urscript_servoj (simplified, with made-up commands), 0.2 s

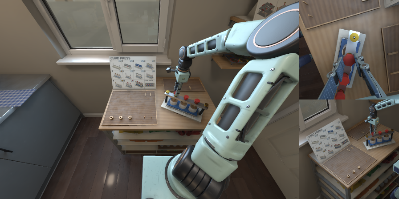R joints 42 33 47 101 -28 58 -75, 515 -56 1053, 0 0 -100, 100 2 0, 30. Torso joints 429. Base. Camera -2 136 1562, 65 0 -76, 1 -100 0
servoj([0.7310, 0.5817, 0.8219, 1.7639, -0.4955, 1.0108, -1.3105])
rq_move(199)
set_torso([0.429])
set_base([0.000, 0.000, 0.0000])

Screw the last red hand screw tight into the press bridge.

servoj([0.6645, 0.5478, 0.7246, 1.7639, -0.4286, 0.9890, -0.8910])
rq_move(217)
set_base([0.000, 0.000, -0.0001])
